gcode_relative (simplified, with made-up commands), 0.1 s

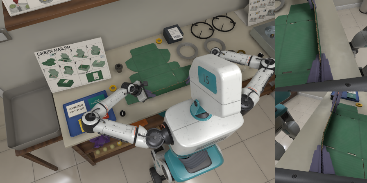R 398 -166 42, -16 75 -64, 98 20 -1, 2. L 389 87 36, 0 -64 -77, -100 0 0, 3. Base. Camera -202 395 1280, 46 -16 -87, -36 -93 -2

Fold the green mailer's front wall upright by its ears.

T1 G91 G1 X0.0 Y0.0 Z0.0 A0.0 B0.0 C0.0 S24.3
T2 G91 G1 X0.0 Y0.0 Z0.0 A0.0 B0.0 C0.0 S0.2
